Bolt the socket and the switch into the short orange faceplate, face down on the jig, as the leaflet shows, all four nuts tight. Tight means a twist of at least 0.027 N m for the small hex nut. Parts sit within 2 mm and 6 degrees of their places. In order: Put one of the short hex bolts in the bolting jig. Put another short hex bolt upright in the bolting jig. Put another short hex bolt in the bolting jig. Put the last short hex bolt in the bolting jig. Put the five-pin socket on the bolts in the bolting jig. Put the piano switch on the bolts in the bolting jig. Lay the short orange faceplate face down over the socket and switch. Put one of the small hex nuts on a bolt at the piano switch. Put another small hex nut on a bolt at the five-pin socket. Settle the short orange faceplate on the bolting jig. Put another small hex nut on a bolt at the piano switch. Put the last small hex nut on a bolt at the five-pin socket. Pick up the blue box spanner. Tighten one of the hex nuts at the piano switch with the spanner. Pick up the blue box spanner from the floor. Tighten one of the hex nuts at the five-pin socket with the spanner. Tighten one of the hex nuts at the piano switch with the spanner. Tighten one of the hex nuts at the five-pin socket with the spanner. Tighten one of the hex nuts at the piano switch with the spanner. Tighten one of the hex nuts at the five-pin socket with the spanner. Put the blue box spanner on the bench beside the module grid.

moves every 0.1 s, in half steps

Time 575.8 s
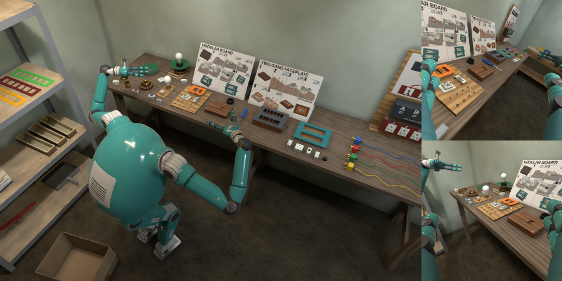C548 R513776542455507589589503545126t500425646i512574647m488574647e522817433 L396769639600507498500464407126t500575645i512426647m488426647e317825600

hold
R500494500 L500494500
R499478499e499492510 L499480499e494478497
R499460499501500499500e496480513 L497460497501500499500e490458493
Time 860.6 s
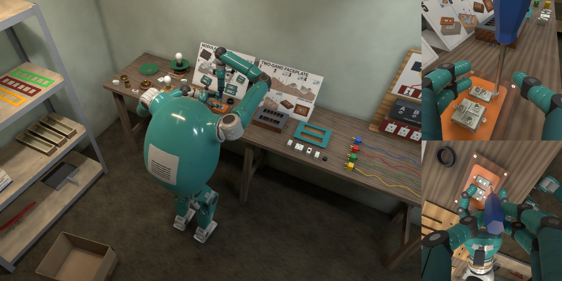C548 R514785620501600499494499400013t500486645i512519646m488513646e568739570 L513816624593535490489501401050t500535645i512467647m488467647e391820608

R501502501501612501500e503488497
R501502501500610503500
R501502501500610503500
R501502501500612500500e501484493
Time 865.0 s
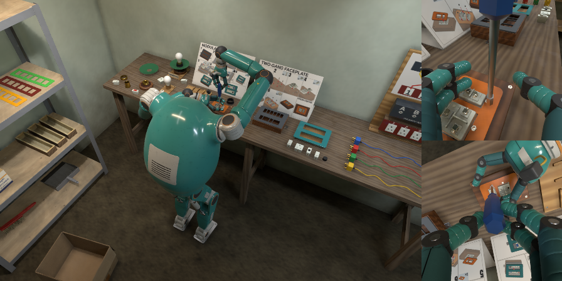C548 R514782620500600501424499565013t500486646i512518646m488512646e568731567 L516821621593535490489501401050t500535645i512467647m488467647e394823606

R499498499499390499500
R499500499499390499500e502514504 L500502500499498501500
R500498500500390500500
R500496500499390499500 L500498500500500500500
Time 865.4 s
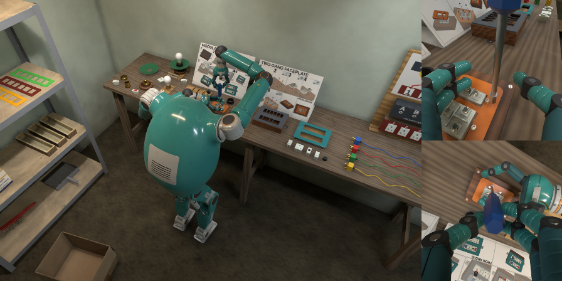C548 R514781619499600500401499488013t500486646i512518646m488512646e568734568 L516821621593535491490500401050t500535645i512467647m488467647e394824606

R500498500499390499500e496508504
R500498500499392499500
R501498499500392497500 L499502499
R501500499499390499500
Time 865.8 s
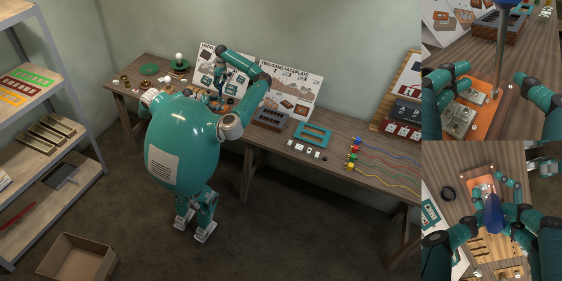C548 R514781619500600499441499419013t500486646i512518646m488512646e567737569 L516821621593535491490500401050t500535645i512467647m488467647e394823605

R500498500499390499500e499510504
R500498500500390500500e500488497
R500498500500390500500e498482496
R500496500501408499500
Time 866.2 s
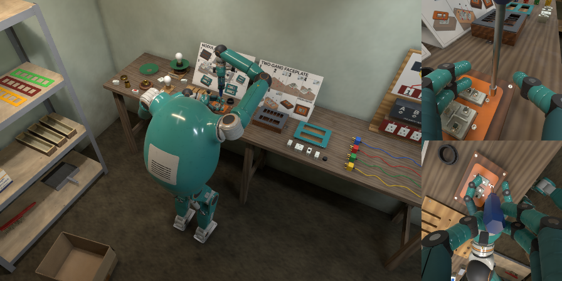C548 R514780619501600499520499402013t500486646i512518646m488512646e567736569 L516821621593535491490501401050t500535645i512467647m488467647e394823606

R500500500499450499500
R500500500500484500500
hold
hold
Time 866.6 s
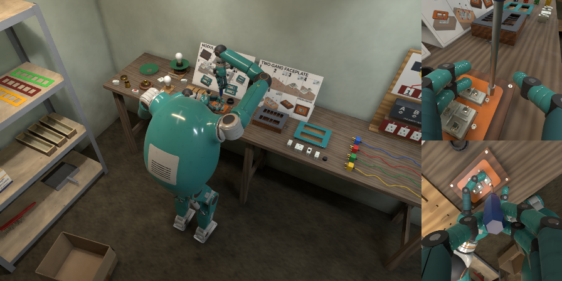C548 R514780619501600499542499409013t500486646i512518646m488512646e567736570 L516821621593535490490500401050t500535645i512467647m488467647e394823605

R499506504499500499500 L501502499
R499514507500500497500 L501506499
R499516504 L500508500
R499514501 L500506500
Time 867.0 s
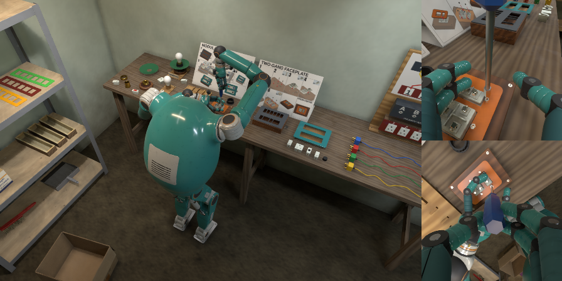C548 R514783620502600499542498409013t500486646i512518646m488512646e567737570 L516822621593535491490500401050t500535645i512467647m488467647e394824605

R500510500
L501502499
hold
hold
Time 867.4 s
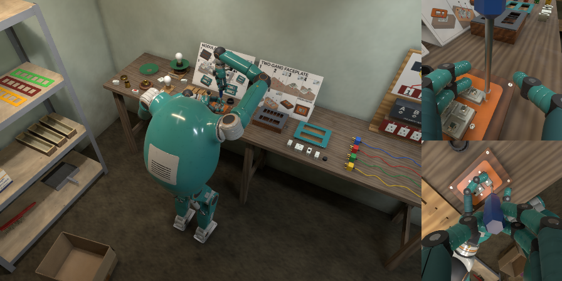C548 R514784620502600499541498409013t500486646i512518646m488512646e567738570 L516823620593535491490500401050t500535645i512467647m488467647e394824605

hold
L500502500
hold
R499498501
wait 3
R500502500
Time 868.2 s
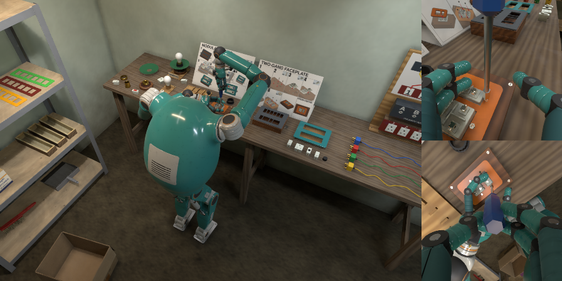C548 R514784620502600499541498409013t500486646i512518646m488512646e566738571 L516823620593535491490500401050t500535645i512467647m488467647e394824605

R500504500
R500506500499500501500
R500504500499508501500 Lm500499499
R501504501500546500500
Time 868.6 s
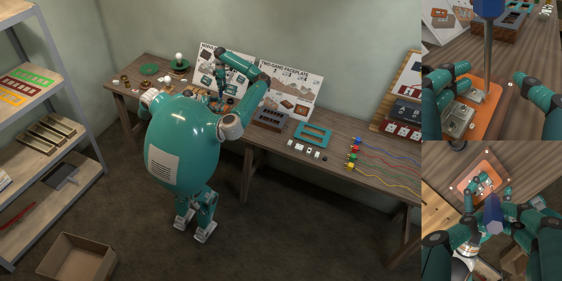C548 R514784620502600499539498408013t500486646i512518646m488512646e567739571 L516823620593535491490500401050t500535645i512467647m488467647e394824605

R503504503500588500500e501492499
R503502503501608501500
R503502503501612501500
R504504501501612501500e504486493 Lm500500501
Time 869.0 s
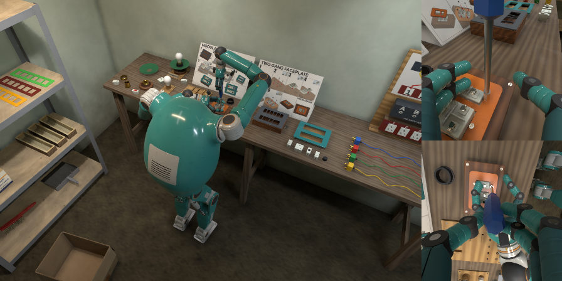C548 R514784621500600499459499409013t500486646i512518646m488512646e567737570 L516823620593535490490500401051t500535645i512467647m488467646e394824605

R507504501500612503500
R506504500500614503500
R506504500500612500500e504486493 L500502500
R504502498500612500500
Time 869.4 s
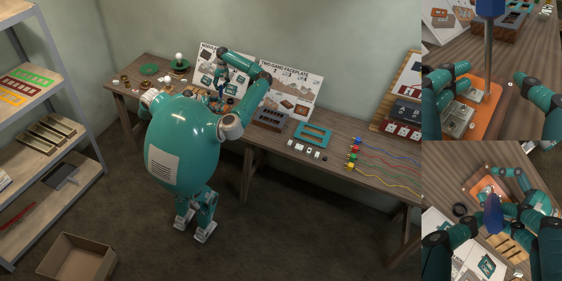C548 R516785621499600499405499470013t500486646i512518646m488512646e568734568 L516823620593535491490500401051t500535645i512467647m488466647e394824605

R503502497500612503500 Lm500501500
R504502496501612501500e507486490
R504502496501612501500
R501502496501612501500e503478489
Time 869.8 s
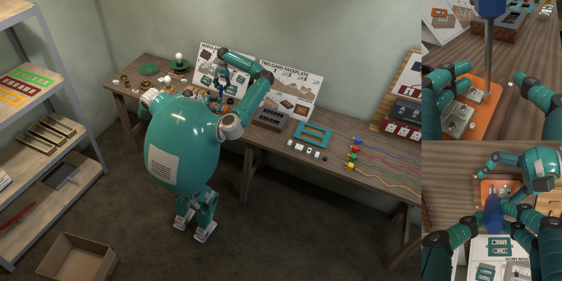C548 R516785620499600501414498551013t500486646i512518646m488512646e569731566 L516823620593535491490501401050t500535645i512467647m488467647e394824605

R500504494500612503500
R500504494500612503500e500478492
R500502494500612503500
R498502496500610500500
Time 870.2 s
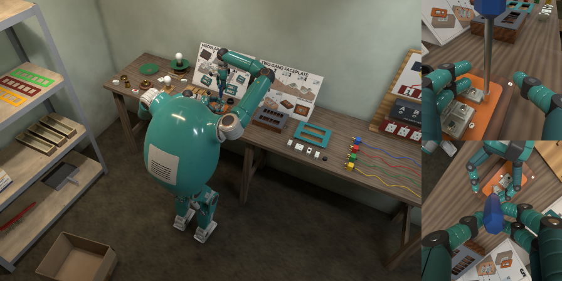C548 R516785619499600502481498598013t500486646i512518646m488512646e569726564 L516823620593535491490501401050t500535645i512467647m488467647e394824605

R497502497500610500500e489478497
R494504497501612501500
R494504497501612501500e489474495 Lm500501500
R496504499500612503500
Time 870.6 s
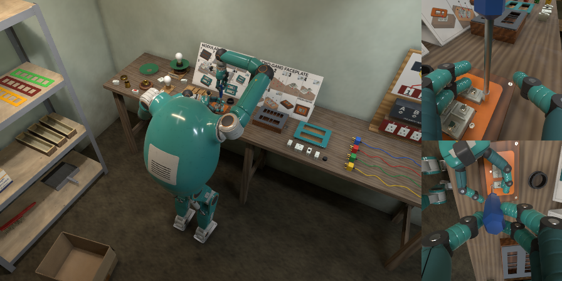C548 R515785618501600502560497580013t500486646i512518646m488512646e567721564 L516823620593535491490501401050t500535645i512467647m488467647e394824605

R494502500500612503500e483474498
R496502502500610500500
R496502502500610500500
R497502503501612501500e482476499
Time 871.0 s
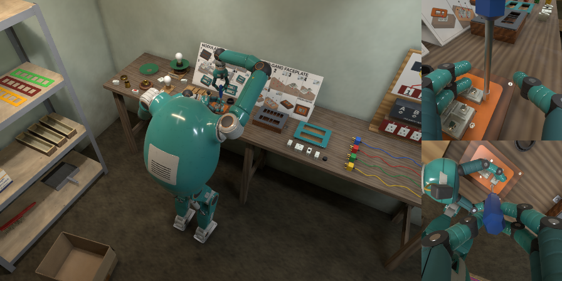C548 R514785619502600501598498519013t500486646i512518646m488512646e563716563 L516823620593535491490501401050t500535645i512467647m488467647e394824605

R496502504501604501500
R497502503500564500500
R499502501500524500500
hold
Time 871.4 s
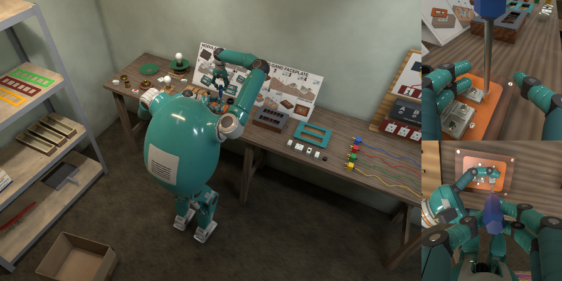C548 R514785619503600501595498469013t500486646i512518646m488512646e560713563 L516823620593535491490501401050t500535645i512467647m488467647e394824605

hold
R500498500
R500494500500490500500
R501494499500452500500 Lm500501499
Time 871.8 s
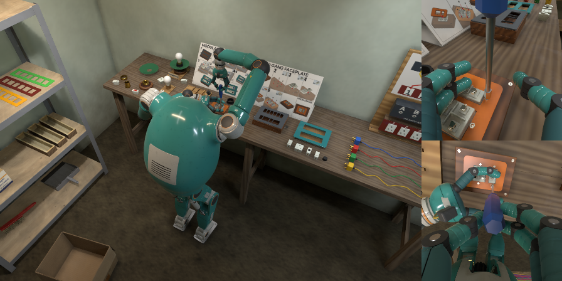C548 R514784619502600501597498476013t500485646i512518646m488512646e561713563 L516823620593535491490501401050t500535645i512467647m488467647e394824605

R503498497499412499500e514514500
R506500497499392499500
R504498498499388499500
R504498498499388499500e517524502
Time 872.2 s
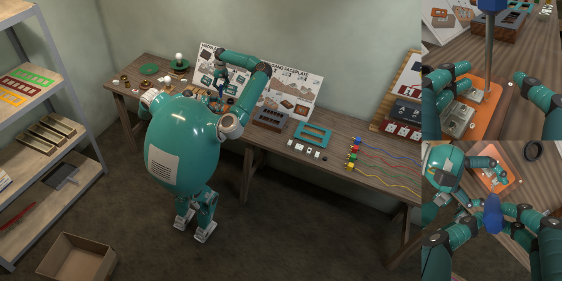C548 R515784618502600502590497543013t500485646i512518646m488512646e564717563 L516823620593535491490501401050t500535645i512467647m488468646e394824605

R506500500500390500500 Lm500500501
R506500500500390500500e514522502
R504502501499388499500
R504500504500388497500e510522504 Lm500499500
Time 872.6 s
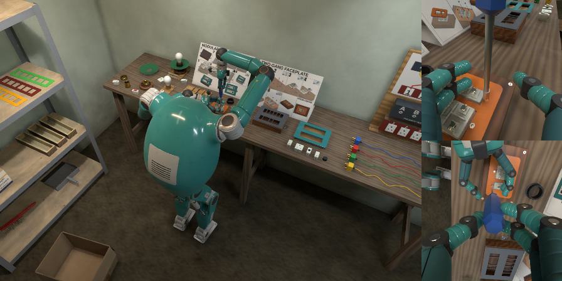C548 R516784619500600502518498598013t500485646i512518646m488512646e568722564 L516823620593535491490501401050t500535645i512467647m488467647e394824605

R504502504499388499500
R503500503499388499500e506520506
R502500504499390499500
R500500506499390499500
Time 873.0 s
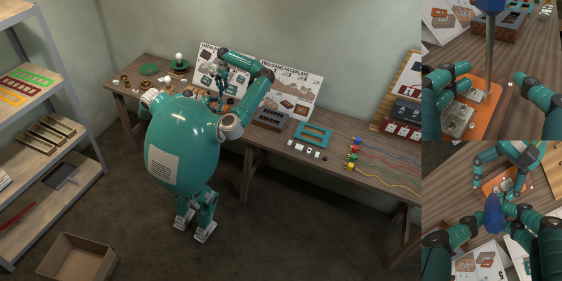C548 R516784620499600501439498580013t500485646i512518646m488512646e569727565 L516823620593535491490501401050t500535645i512467647m488467646e394824605

R499500507499388499500e499516507
R499500504499388499500
R499498504500388500500
R497500503499388499500 Lm500499501
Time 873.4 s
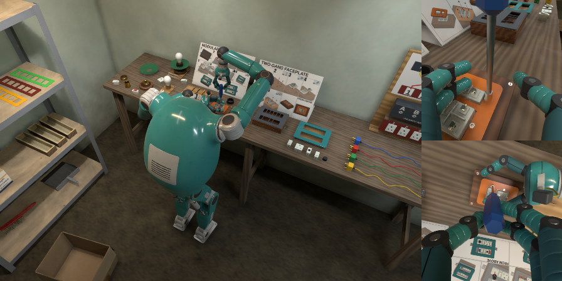C548 R516784621498600500400498508013t500485646i512518646m488512646e569732567 L516823620593535491490501401050t500535645i512467647m488467646e394824605

R496500504500388497500e492510509
R494500503501388499500
R496500502499390499500
R494502500499390499500
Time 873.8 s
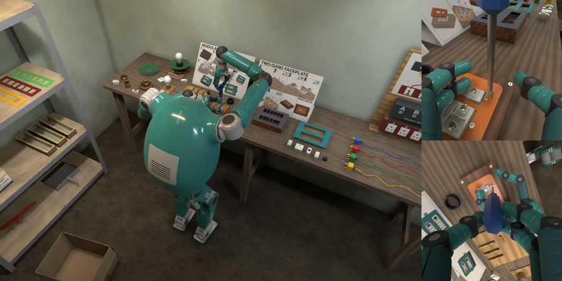C548 R515784621500600498428498431013t500485646i512518646m488512646e568735569 L516823620593535491490501401050t500535645i512467647m488467647e394824605

R494500500499388499500e494508506
R496500499499388499500
R496500499500388497500
R497500497500388500500 Lm500500499
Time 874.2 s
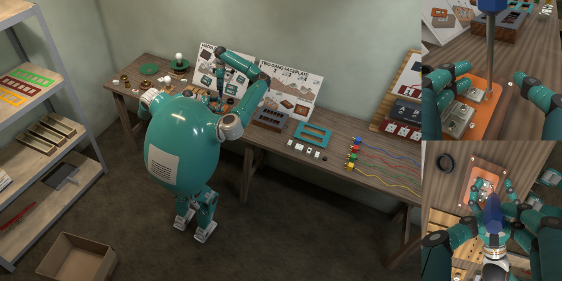C548 R514784621501600499503499400013t500485646i512518646m488512646e566737570 L516823620593535491490501401050t500535645i512467647m488467647e394824605

R497498497500396500500e501506501
R498500496499436499500
hold
R500500500500496500500
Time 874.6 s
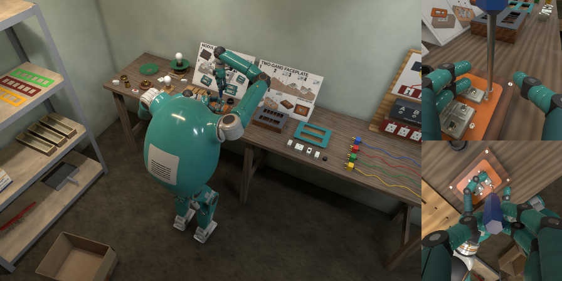C548 R514784620502600499541498409013t500485646i512518646m488512646e566738571 L516823620593535491490501401050t500535645i512467647m488467646e394824605

hold
hold
R499500501
R500500503501500501500
R500500503 Lm500501501
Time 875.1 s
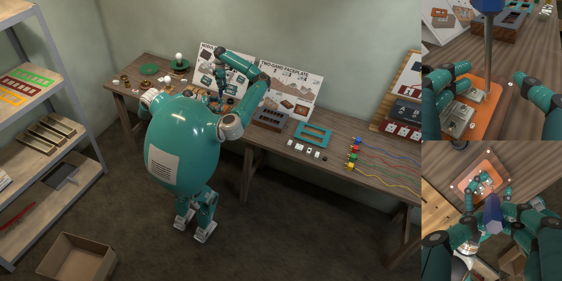C548 R514784620501600499542499409013t500485646i512518646m488512646e567739571 L516823620593535491490501401050t500535645i512467647m488467646e394824605

hold
hold
hold
R500504500
R500506500
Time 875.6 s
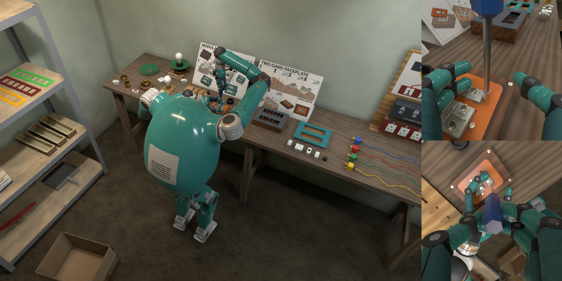C548 R514784621501600499542499409013t500485646i512518646m488512646e567739571 L516823620593535491490501401050t500535645i512467647m488467647e394824605

R500506500500508500500
R500504503500546500500
R503502506500588500500e499490499 Lm500500499
R504502504501608501500
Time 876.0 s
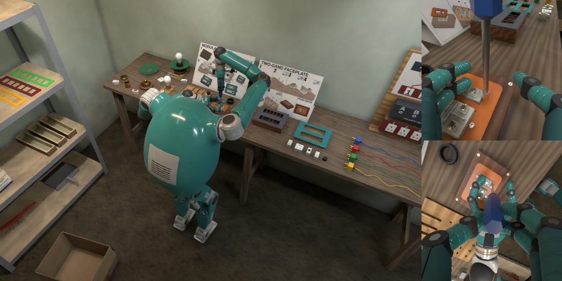C548 R514785621501600499499499400013t500485646i512518646m488512646e566738571 L516823620593535491490501401050t500535645i512467647m488467647e394824605

R506502503501612501500
R506502503501612501500e503488494
R507504501500612500500
R506504500500612503500
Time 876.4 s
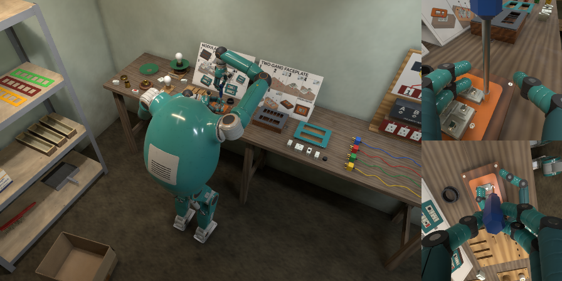C548 R515785622500600499425500434013t500485646i512518646m488512646e567736570 L516823620593535491490501401050t500535645i512467647m488467646e394824605

R506502500500612503500e507490493
R506502497500612500500
R506502497500612500500e505486491 Lm500500501
R504502496501612501500
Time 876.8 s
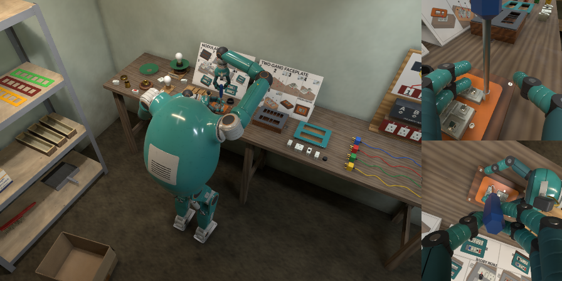C548 R516785621500600500401500512013t500485646i512518646m488512646e568733568 L516823620593535491490501401050t500535645i512467647m488467647e394824605

R503502494501612501500e505482489
R503502494501612501500
R501502493500612503500e504480490
R500502494500610503500
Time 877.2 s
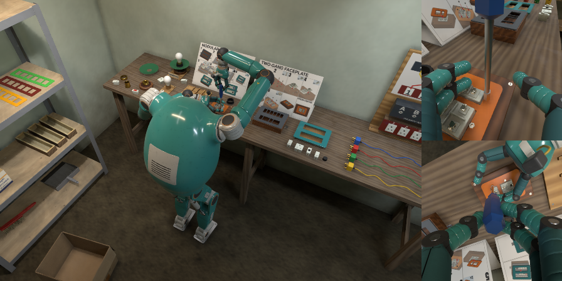C548 R516785620499600501443499582013t500485646i512518646m488512646e569729566 L516823620593535491490500401050t500535645i512467647m488467647e394824605

R498502496501610501500
R497502494501612501500e496478493 Lm500501500
R496502496501612501500
R496502496501612501500e491476495
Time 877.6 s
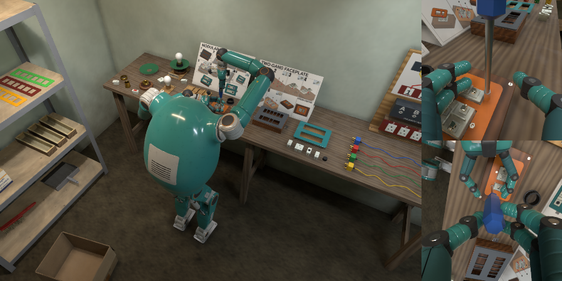C548 R516785619500600502523498597013t500486646i512518646m488512646e568725564 L516823620593535491490501401050t500535645i512467647m488467647e394824605

R494504497500612503500
R496502499500612503500e489478497 Lm500500499
R494502500500612503500
R494502503500610500500e483474498
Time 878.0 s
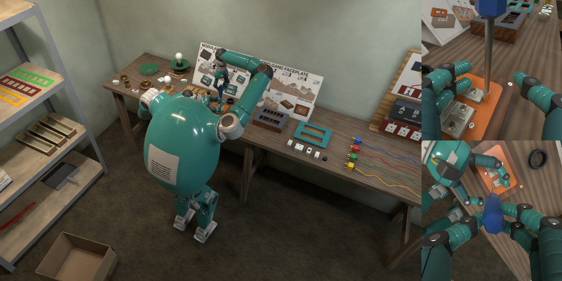C548 R515785618501600502582499557013t500485646i512518646m488512646e566720564 L516823620593535491490501401050t500535645i512467647m488467646e394824605

R494502503500610500500
R496502504501612501500
R497502506501606501500e480474498
R497502503500566500500
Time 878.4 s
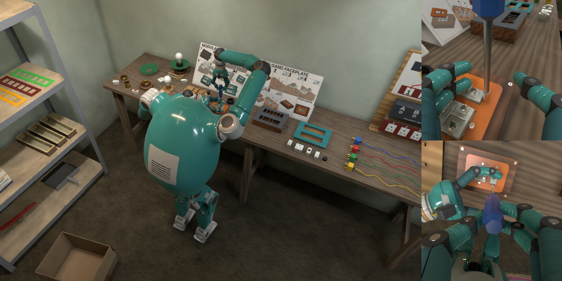C548 R514784619502600501596499473013t500485646i512518646m488512646e562715563 L516823620593535491490501401050t500535645i512467647m488467646e394824605

R499502501500522500500
Lm500500501
hold
R500502500
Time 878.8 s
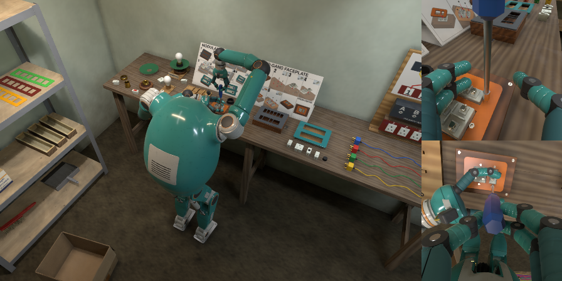C548 R514785619502600501595499469013t500485646i512518646m488512646e561714563 L516823620593535491490501401050t500535645i512467647m488467647e394824605

R500498500
R500494500500492500500
R501494499500454500500
R503496497499412499500
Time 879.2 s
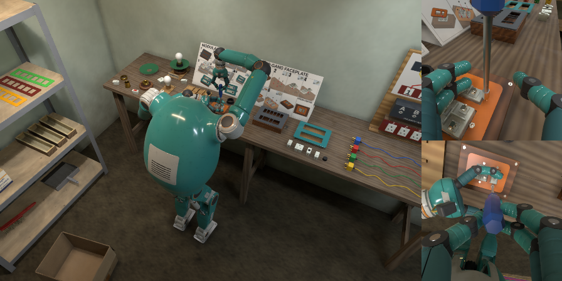C548 R514784619501600501600499492013t500485646i512518646m488512646e562715563 L516823620593535491490501401050t500535645i512467647m488467647e394824605

R504500496499392499500
R506500497499388499500e516520501
R507500498499388499500
R506498500500390500500
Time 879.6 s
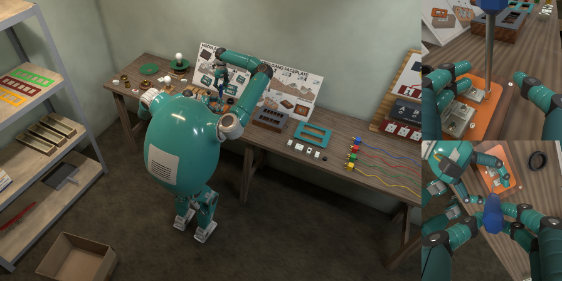C548 R515784618501600501572498569013t500485646i512518646m488512646e566720564 L516823620593535491490501401050t500535645i512467647m488467647e394824605

R504500501500390500500e514524502
R506500503499388499500
R506500503499388499500
R504502504499388499500t500513495i500488496m500495498e507520504
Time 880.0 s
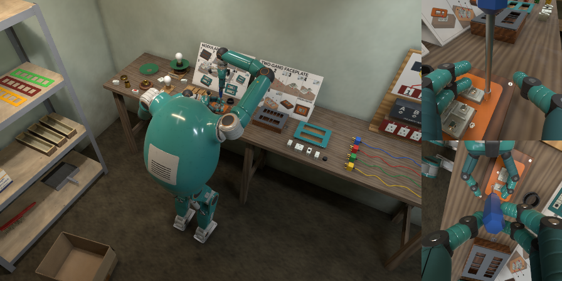C548 R516784619499600501497499600013t500485646i512518646m488512646e569725565 L516823620593535491490501401050t500535645i512467647m488467647e394824605

R503500506500388497500
R502500504500388497500
R500500506499390499500e500516506 Lm500500499
R500500506499390499500
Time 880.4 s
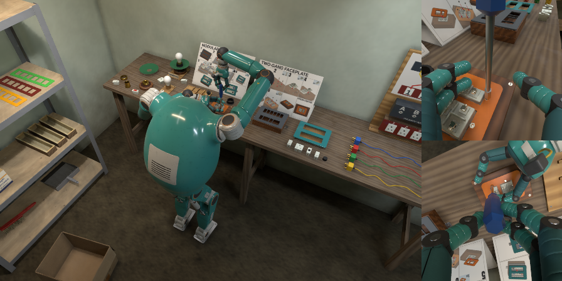C548 R516784620499600500424499565013t500486646i512518646m488512646e569729566 L516823620593535491490501401050t500535645i512467647m488467646e394824605

R499498507499388499500
R497502506499388499500
R496500504499388499500e496514507
R496500504499388499500 Lm500500501
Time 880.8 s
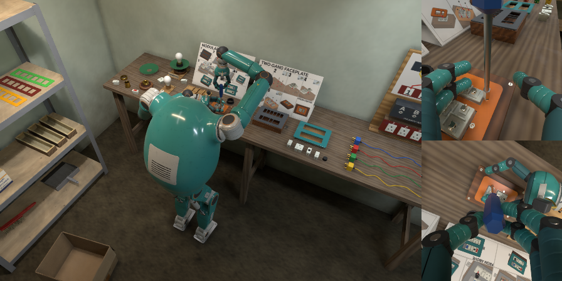C548 R516784621500600499401500487013t500486646i512518646m488512646e568733568 L516823620593535491490501401050t500535645i512467647m488467646e394824605

R494500503499388499500
R494500503500388500500e496510507
R496500502500390500500
R496500499500390497500
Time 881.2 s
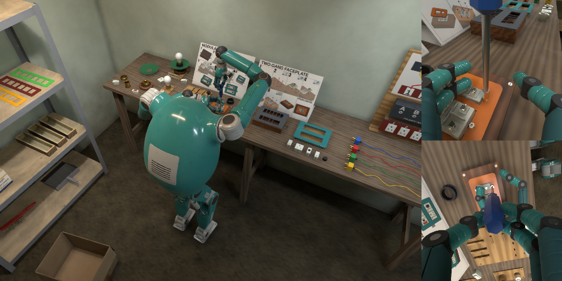C548 R515784622500600499443499418013t500486646i512518646m488512646e567736570 L516823620593535491490501401050t500535645i512467647m488467647e394824605

R494500497500388497500e496508504
R494500497499388499500
R494498497499388499500
R496500496499396499500e499506501 Lm500499500
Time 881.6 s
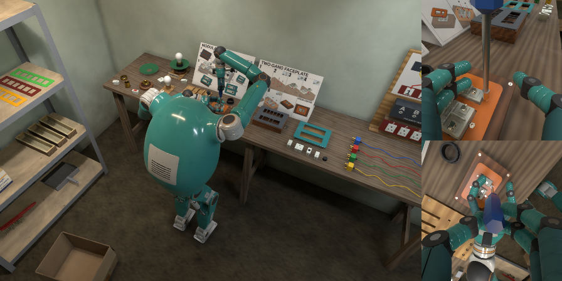C548 R514784621502600499523499403013t500486646i512518646m488512646e566739571 L516823620593535491490501401050t500535645i512467647m488467647e394824605

R498500496500436500500
R501500499500478500500
R501502501500496500500
hold
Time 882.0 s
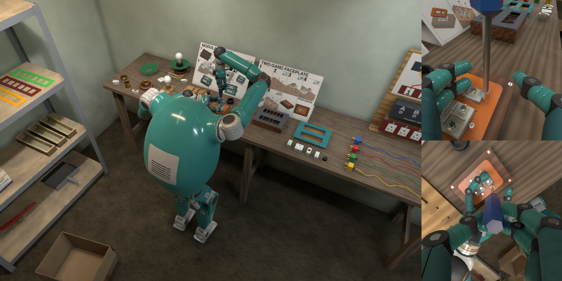C548 R514784621502600500541499409013t500486646i512518646m488512646e567739571 L516823620593535491490500401050t500535645i512467647m488467647e394824605

hold
R500502500
R501504499
R501506499
R500504500500508500500
